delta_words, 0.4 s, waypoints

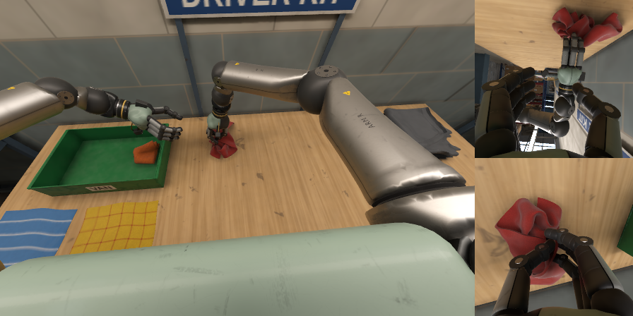R -101 573 482, -22 98 -2, -97 -22 -10, 0, tips 0 -6 145, 23 -5 143, 0 11 149, -23 -5 144. L -219 419 414, 86 51 9, -10 0 99, 61, tips 0 40 145, 23 -38 147, 0 -39 147, -23 -38 147. Base. Head -5 57. Camera 650, 0 84 54, 100 0 0

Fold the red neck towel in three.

R right 2 up 23 near 2 tipleft 1t500518489i500500500m500482493r500497498 L up 1 tipaway 0 close 1t500501500i500500500m500500500r500501500 B500500500 E501500
